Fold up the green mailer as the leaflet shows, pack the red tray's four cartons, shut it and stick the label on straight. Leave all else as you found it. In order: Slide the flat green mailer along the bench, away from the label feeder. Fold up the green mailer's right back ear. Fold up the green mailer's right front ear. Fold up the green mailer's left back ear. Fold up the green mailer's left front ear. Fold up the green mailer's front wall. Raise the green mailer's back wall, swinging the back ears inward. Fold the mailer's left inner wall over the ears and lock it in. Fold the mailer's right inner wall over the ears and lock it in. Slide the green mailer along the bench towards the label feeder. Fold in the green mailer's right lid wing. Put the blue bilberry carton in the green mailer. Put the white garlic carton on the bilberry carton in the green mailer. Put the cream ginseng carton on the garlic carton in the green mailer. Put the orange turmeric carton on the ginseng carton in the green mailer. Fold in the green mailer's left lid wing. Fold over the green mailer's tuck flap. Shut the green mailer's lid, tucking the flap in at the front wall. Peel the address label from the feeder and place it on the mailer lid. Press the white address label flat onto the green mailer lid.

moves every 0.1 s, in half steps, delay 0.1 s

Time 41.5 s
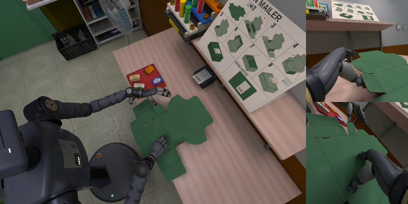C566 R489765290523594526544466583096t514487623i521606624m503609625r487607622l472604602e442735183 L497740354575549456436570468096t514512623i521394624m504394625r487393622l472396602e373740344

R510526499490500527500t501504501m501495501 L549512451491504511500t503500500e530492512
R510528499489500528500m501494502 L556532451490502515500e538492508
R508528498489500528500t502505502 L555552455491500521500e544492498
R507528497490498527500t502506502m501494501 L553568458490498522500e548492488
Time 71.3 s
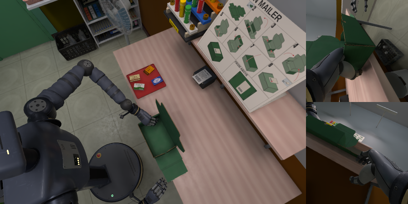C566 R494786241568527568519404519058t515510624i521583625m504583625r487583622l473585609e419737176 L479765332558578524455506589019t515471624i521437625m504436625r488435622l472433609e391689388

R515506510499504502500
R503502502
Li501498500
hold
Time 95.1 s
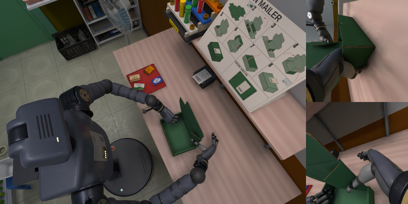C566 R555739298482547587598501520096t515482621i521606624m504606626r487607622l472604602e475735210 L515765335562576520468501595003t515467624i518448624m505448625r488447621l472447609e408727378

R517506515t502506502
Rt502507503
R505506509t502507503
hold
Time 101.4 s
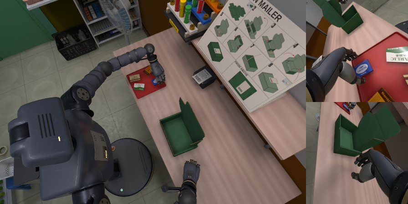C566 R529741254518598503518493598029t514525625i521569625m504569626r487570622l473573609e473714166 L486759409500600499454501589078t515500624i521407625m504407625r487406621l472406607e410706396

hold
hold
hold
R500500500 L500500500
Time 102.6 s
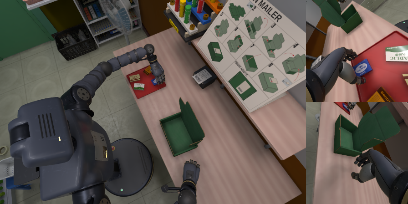C566 R529741253518598504518493598029t514525625i521569625m504569626r487570622l473573609e473714166 L486760408500600500454500589073t515497624i521409625m504409625r487408621l473410609e410707396

L498532499t500494500i500505500m500505500r500505500l499503500
L500520500t500494500i500505500m500505500r500505500l500503500
Lt500495500i500505500m500505500r500505500l500504500
Lt500495500i500505500m500505500r500505500l500504500
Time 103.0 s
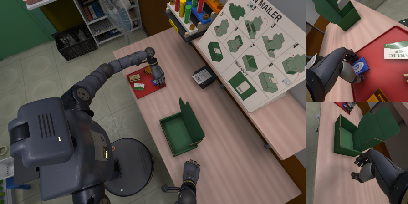C566 R529741253518598504518493598029t514525625i521569625m504569626r487570622l473573609e473714166 L486766408500600500454500589060t515490624i521415625m504414625r488415621l473415609e411709395

Lt500495500i500505500m500505500r500505500l500504500
Li500505500m500505500r500505500l500504500
Lt499496500i500505500m500505500r500505500l500504500
Lt500496500i500505500m500505500r500505500l500504500
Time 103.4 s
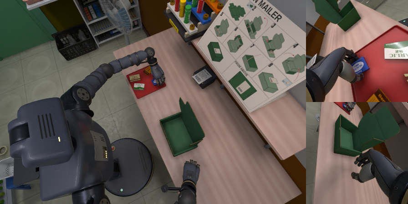C566 R529741253518598504518493598029t514525625i521569625m504569626r487570622l473573609e473714166 L486766408500600500454500589051t515486624i521421625m504419625r488421621l473421609e411709395

Lt500501500i501500500m500505500r500505500l500504500
Li500499500m500505500r500499500l500504500
Lm500505500l500504500
L498494499t499497500i500501500m501500500r500501500l500501500
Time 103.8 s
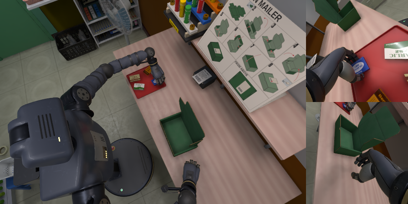C566 R529741253518598504518493598029t514525625i521569625m504569626r487570622l473573609e473714166 L486766408500600500454500589049t516488624i521422625m504424625r487423622l473426609e411709395

L502450492t500492500i500504500r500501500
L506404477500498500500t500487499i500506499m500501499
L515410434t500488499i500506499m500504499r500502500
L523446394500498500500t500488499i500507499m500506499l500501500
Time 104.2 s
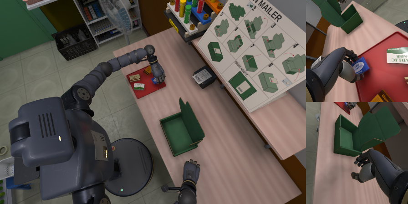C566 R529741254518598503518493598029t514525625i521569625m504569626r487570622l473573609e473714166 L487753405500600500453500589047t515485624i521423625m504423625r487423622l473426609e407706397

L528470372
L530478368497498501500
L530480368497496501500m500504499r500502500
L529480370
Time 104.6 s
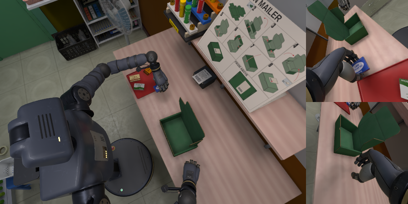C566 R529741253518598504518493598029t514525625i521569625m504569626r487570622l473573609e473714166 L493746378500600500452500588046t515485625i521424625m504424625r487424622l473427609e408710394

L529480370500498500500
L532480369
L534484370
L535488371
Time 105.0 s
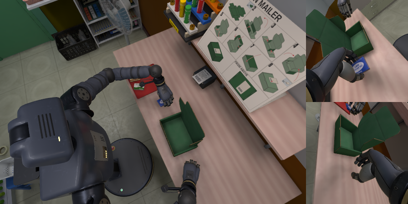C566 R529741253518598503518493598029t514525625i521569625m504569626r487570622l473573609e473714166 L499742350499600501451499587046t515485625i521424625m504424625r487424622l473427609e419716387

L543498374498508499500
L552508379498516499500
L558516379498520499500
L556518389501520498500
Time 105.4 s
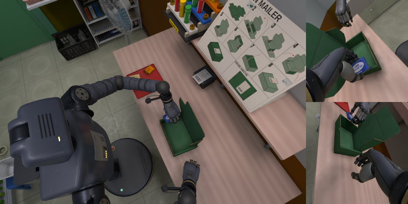C566 R529741253518598503518493598029t514525625i521569625m504569626r487570622l473573609e473714166 L509743323499600500458500591046t515485625i521424625m504424625r487424622l473427609e437720374

L535512430501514498500
hold
L499500502
Lt501488498r500502499
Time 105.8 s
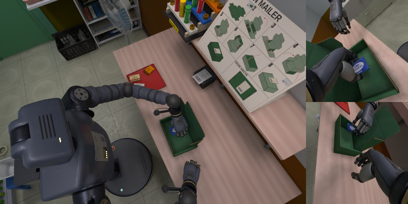C566 R529741253518598504518493598029t514525625i521569625m504569626r487570622l473573609e473714166 L516745310500600500465499594046t515485625i521424625m504424625r487424622l473427609e444720368

L498506504
L499536502
L499566502
L498584504498500499500
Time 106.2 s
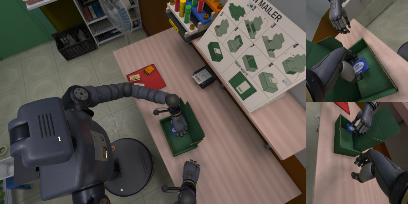C566 R529741253518598504518493598029t514525625i521569625m504569626r487570622l473573609e473714166 L516750311500600500465500594046t516485624i521424625m504424625r487425621l473427609e441722367

L500580504
L498560504
L500536500
L500516500
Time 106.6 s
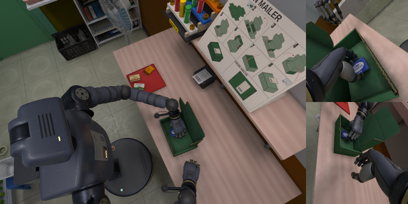C566 R529741254518598504518493598029t514525625i521569625m504569626r487570622l473573609e473714166 L515764311500600499465501594046t516485624i521424625m504424625r487425621l473427609e438726365

L498506499
hold
hold
hold
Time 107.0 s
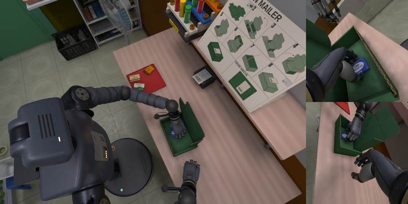C566 R529741253518598504518493598029t514525625i521569625m504569626r487570622l473573609e473714166 L515766311500600499465501594046t516485624i521424625m504424625r487425621l473427609e438726365

hold
L500502500t500494500i500503500m500502500r500501500
Lt500499500i500500501m500501500r500500501
Lt500502500i500499500m500498500r500498500l500498500
L500500500t500503500i500497500m500497500r500497500l500497500
L500498500t500503500i500496500m500496500r500496499l500495500
L500494500t500507500i500492500m500492500r500491500l500488500
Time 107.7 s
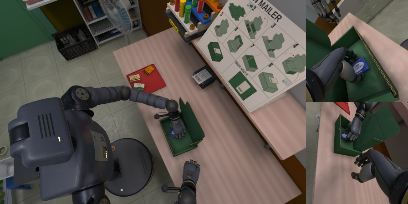C566 R529741253518598504518493598029t514525625i521569625m504569626r487570622l473573609e473714166 L515766311500600499465501594052t516488624i521421626m504421625r487422621l473424609e438726365

L500478500t499513500i500486500m500486500r500485500l499481498
L500454500t499510500m500488500
L502414501
L498384508500498500500
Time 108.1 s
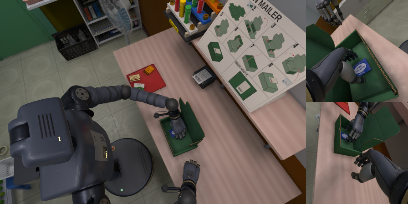C566 R529741253518598504518493598029t514525625i521569625m504569626r487570622l473573609e473714166 L515756311501600499465501594077t515499624i521407626m504408626r487407621l472406607e440723367

L479398541500492500500
L458434576500486500500
L442472606499482502500
L434494619499482502500
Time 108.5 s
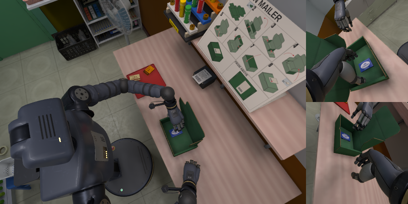C566 R529741253518598504518493598029t514525625i521569625m504569626r487570622l473573609e473714166 L508740325501600499457501590078t515500624i521407626m504407625r487407621l472405607e432719378

L427508620499496502500
L420512615500512500500
L416512611502522501500
L413512607502528501500
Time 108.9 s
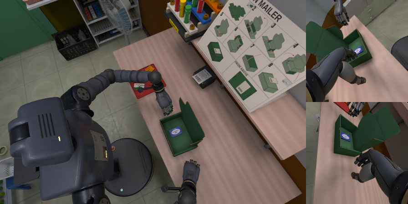C566 R529741253518598504518493598029t514525625i521569625m504569626r487570622l473573609e473714166 L491742350501600499461501592078t515500624i521407626m504407625r487407621l472405607e410713392

L412514609500532500500
L412516609499534502500
L410516608501534503500
L411516607502532501500
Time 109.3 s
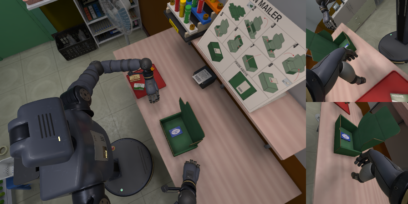C566 R529741254518598504518493598029t514525625i521569625m504569626r487570622l473573609e473714166 L474744370501600499481501598078t515500624i521407626m504407625r487407621l472405607e397705398

L413518607500532500500
L415526604500532500500
L432556585502526501500
L451582559501518503500
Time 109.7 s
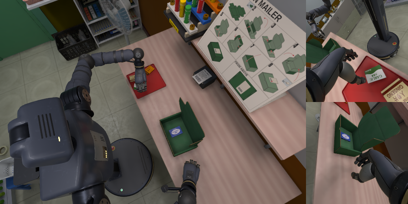C566 R529741253518598504518493598029t514525625i521569625m504569626r487570622l473573609e473714166 L455751394501600499506500600078t515500624i521407626m504407625r487407621l472405607e385693402

L474564528
hold
L500502500
hold
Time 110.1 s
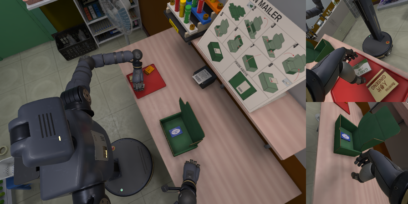C566 R529741253518598504518493598029t514525625i521569625m504569626r487570622l473573609e473714166 L452759398500600499510501600078t515500624i521407626m504407625r487407621l472405607e385696401

hold
hold
L503514499500502500500t500495500i500504500m500505500r500506500l500510502
L503528497
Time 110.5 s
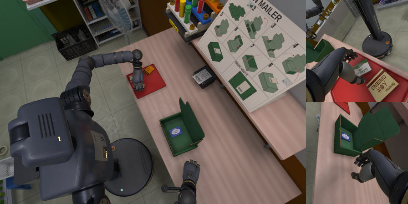C566 R529741254518598504518493598029t514525625i521569625m504569626r487570622l473573609e473714166 L452760398500600499510501599076t515499624i521408626m504408625r487408621l472408608e386697401

L501534498502502501500t500495500i500504500m500505500r500506500l500509501
L500530500t500495500i500504500m500505500r500505500l500506500
L498520499t500495500i500504500m500505500r500505500l500506500
Lt500495500i500504500m500505500r500505500l500506500
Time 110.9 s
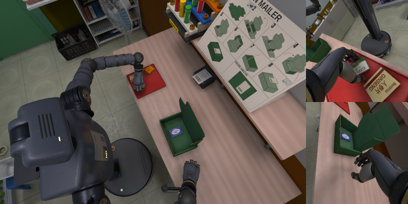C566 R529741253518598504518493598029t514525625i521569625m504569626r487570622l473573609e473714166 L452766398500600500511500599064t515493624i521413626m504414625r487416621l472419609e387700399

Lt500495500i500504500m500505500r500505500l500506500
Lt500495500i500504500m500505500r500505500l500506500
Lt500495500i500504500m500505500r500505500l500506500
Lt500495500i500504500m500505500r500505500l500505500
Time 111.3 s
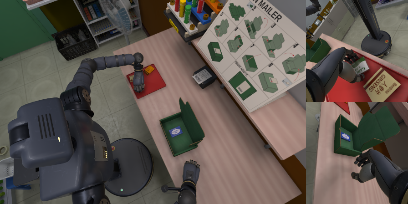C566 R529741253518598504518493598029t514525625i521569625m504569626r487570622l473573609e473714166 L452766398500600500511500599055t515488624i521417626m504419625r487422621l472427609e387700399

Lt500495500i500505500m500505500r500505500l500505500
Lt500495500m500505500r500505500l500505500
Lt499500500i500505500m500505500r500499500l500505500
Li500505500m499500500l500505500
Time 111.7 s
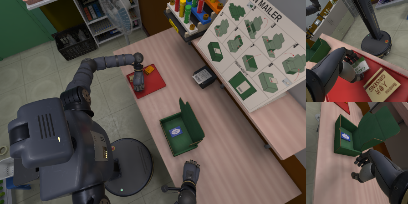C566 R529741253518598504518493598029t514525625i521569625m504569626r487570622l473573609e473714166 L452766398500600500511500599050t515487625i521419626m504424625r487425622l472433609e387700399

Li500505500m500499500l500505500
Lt500499500i500505500l500505500
Li500505500l500505500
Li500506500l500505500
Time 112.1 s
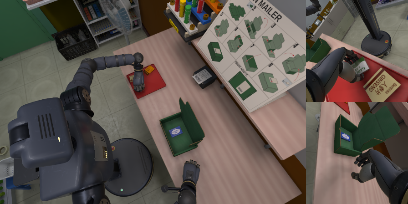C566 R529741253518598504518493598029t514525625i521569625m504569626r487570622l473573609e473714166 L452766398500600500511500599050t515488625i521422626m504423625r487423622l472439609e387700399

Ll500505500
Lt500498500i500502500l500503500
L501504503t500493499i500503499m500501499l500485500
Lt501488499i500505499m500503500r500501500
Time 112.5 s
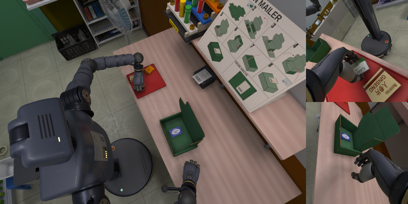C566 R529741253518598504518493598029t514525625i521569625m504569626r487570622l473573609e473714166 L452766398500600500511500599049t515487624i521423626m504423625r487423622l472441609e387700399

L500496500t501486499i500508499
L504452495501498498500t501488499m500504500
L514410484501494498500t500488499i499509499m500505499r500502500
L536414455500486500500l500501500
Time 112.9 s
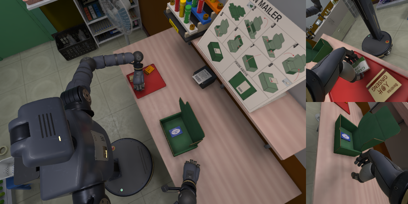C566 R529741254518598503518493598029t514525625i521569625m504569626r487570622l473573609e473714166 L454756396501600500509500600046t515485625i521424626m504424626r487424622l472428609e385695401

L560446422500478500500
L576470407500472500500
L579480405499472502500
L579482405498472499500
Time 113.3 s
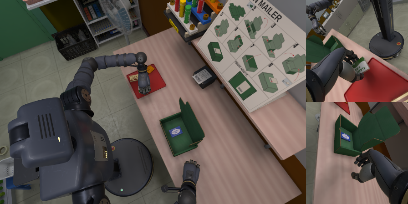C566 R529741253518598504518493598029t514525625i521569625m504569626r487570622l473573609e473714166 L466748381500600501493499600046t515485625i521424626m504424625r487425622l472429609e389699400

L580482403498470499500
L578482402498470499500
L578482402500472500500
L578484404500472500500
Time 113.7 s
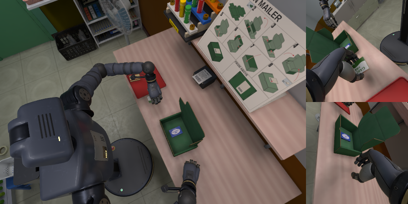C566 R529741253518598503518493598029t514525625i521569625m504569626r487570622l473573609e473714166 L485744357500600500470499595046t515485625i521424626m504424625r487425622l472429609e406710394

L578484404499472497500
L575488400499476497500
L573492399500484500500
L566502396500498500500
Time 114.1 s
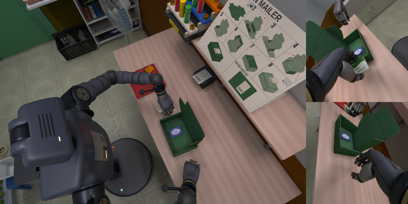C566 R529741253518598503518493598029t514525625i521569625m504569626r487570622l473573609e473714166 L501741336500600500454500589046t515485625i521424626m504424625r487425622l472429609e423717384

L561510392500510500500
L557518390500516500500
L551518398499518497500
L532510435499512497500
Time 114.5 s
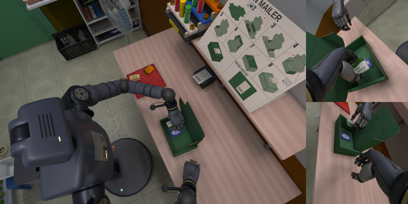C566 R529741253518598503518493598029t514525625i521569625m504569626r487570622l473573609e473714166 L514745313500600500463499593046t515485625i521424626m504424625r487425622l472429609e441720370

L510502478
hold
hold
hold
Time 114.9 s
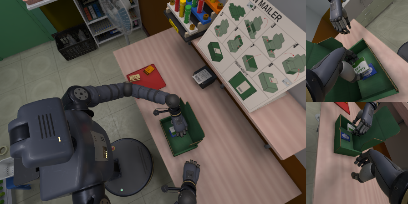C566 R529741254518598504518493598029t514525625i521569625m504569626r487570622l473573609e473714166 L515745310500600500465500594046t515485625i521424626m504424625r487425622l472429609e443720368

L500530500
L501558503
L499572506
L497568505
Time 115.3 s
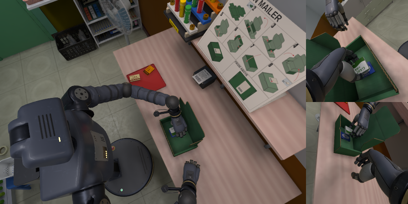C566 R529741253518598504518493598029t514525625i521569625m504569626r487570622l473573609e473714166 L516755311500600500465500594046t515485625i521424626m504424625r487425622l472429609e441723367

L497554501
L500534500
L500516500
hold
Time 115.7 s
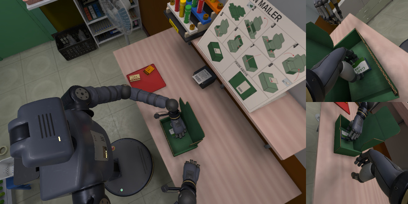C566 R529741253518598504518493598029t514525625i521569625m504569626r487570622l473573609e473714166 L515763311500600500465500594046t515485625i521425626m504425625r487425622l472429609e439725366

hold
Lt500490499i500506499m500503499
Lt500497500i500502500m500501500
L500502500t500501500i500499500m500499500r500499500l500499500
Lt500502500i500498500m500498500r500497500l500497500
Lt500503500i500497500m500496500r500496500l500496500
Lt500504500i500496500m500496500r500495500l500495500
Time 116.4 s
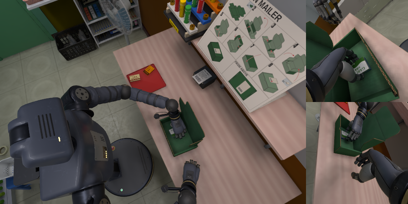C566 R529741253518598504518493598029t514525625i521569625m504569626r487570622l473573609e473714166 L515763311500600500465500594049t515487625i521423626m504423625r487424622l472428609e439725366

Lt500510500i500488500m500488500r500488500l500483499
Lt500511500i500486500m500486500r500485500l500482499
hold
hold
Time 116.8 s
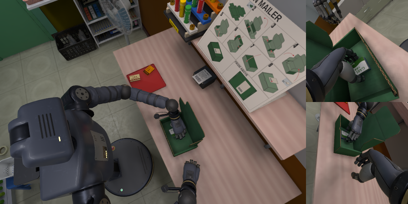C566 R529741253518598504518493598029t514525625i521569625m504569626r487570622l473573609e473714166 L515763311500600500465500594073t515498625i521409626m504409626r487409622l472409608e438725366

Ll500498499
Ll500498499
L500498500
L500496500l500500501
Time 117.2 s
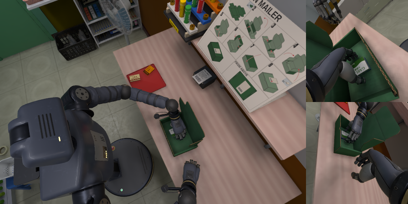C566 R529741253518598504518493598029t514525625i521569625m504569626r487570622l473573609e473714166 L515763311500600500465500594078t515500625i521407626m504407625r487406622l472406607e438725366

L500492500
L500478500l500500501
L499456502
L499414502
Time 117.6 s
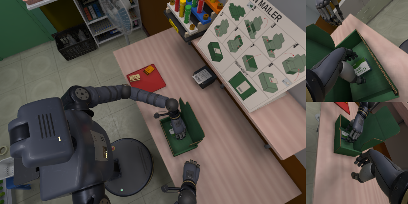C566 R529741253518598504518493598029t514525625i521569625m504569626r487570622l473573609e473714166 L515758311500600500465500594078t515500625i521407626m504407625r487406622l472406607e439724367

L495386511500498500500e523472517
L475410550500490500500
L450456594499482502500
L436488620499480502500
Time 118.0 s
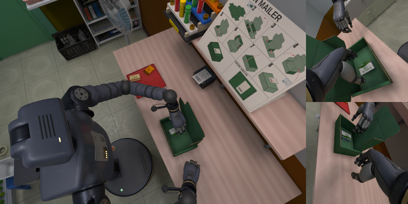C566 R529741253518598504518493598029t514525625i521569625m504569626r487570622l473573609e473714166 L510740321500600500459500591078t515500625i521407626m504407625r487406622l472405607e436719376

L431500627499484502500
L426506622500494500500
L424508617500504500500
L423510614502510501500
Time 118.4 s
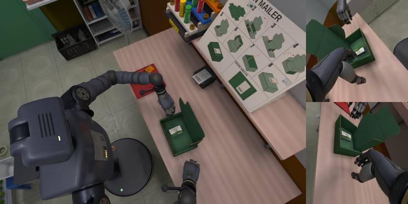C566 R529741254518598504518493598029t514525625i521569625m504569626r487570622l473573609e473714166 L495741348501600500454501589078t515500625i521407626m504407625r487406622l472405607e413714390

L420510615501512503500
L418512616499514502500e412454534
L418512616500514500500e419452527
L418512614502514501500
